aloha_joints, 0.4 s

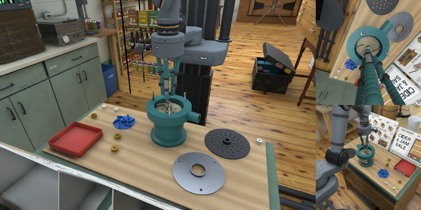R joints 13 -29 18 114 -15 55 -161, 522 53 1020, 1 0 -100, 30 95 0, 24. Torso joints 807. Base. Camera 1078 255 1334, -78 -34 -52, -38 92 -2
[0.232, -0.509, 0.319, 1.989, -0.254, 0.967, -2.816, 0.19, 0.807, 0.000, 0.000, 0.000]

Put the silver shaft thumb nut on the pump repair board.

[0.284, -0.299, 0.279, 1.929, -0.287, 1.093, -2.240, 0.12, 0.807, 0.000, 0.000, 0.000]
